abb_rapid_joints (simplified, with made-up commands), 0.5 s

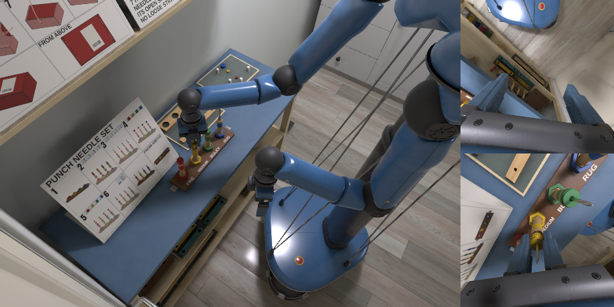R joints -16 27 68 0 -95 -86, 579 -75 142, 0 0 -100, -98 -20 0, 22. L joints -11 -10 123 0 -113 11, 354 161 183, 0 0 -100, 0 100 0, 94. Torso joints 837. Base. Camera 472 628 1143, -2 -55 -84, -100 -1 3
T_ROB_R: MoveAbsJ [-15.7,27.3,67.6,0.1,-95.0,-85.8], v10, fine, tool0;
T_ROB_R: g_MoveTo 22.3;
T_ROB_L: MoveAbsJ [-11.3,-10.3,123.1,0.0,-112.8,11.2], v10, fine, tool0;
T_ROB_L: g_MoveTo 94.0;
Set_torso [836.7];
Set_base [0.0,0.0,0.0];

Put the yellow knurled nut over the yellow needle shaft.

T_ROB_R: MoveAbsJ [-15.8,27.4,66.3,0.1,-93.6,-74.8], v20, fine, tool0;
T_ROB_R: g_MoveTo 0.4;
T_ROB_L: MoveAbsJ [-11.3,-10.2,123.1,0.0,-112.8,11.2], v10, fine, tool0;
Set_base [-0.1,-0.1,0.0];
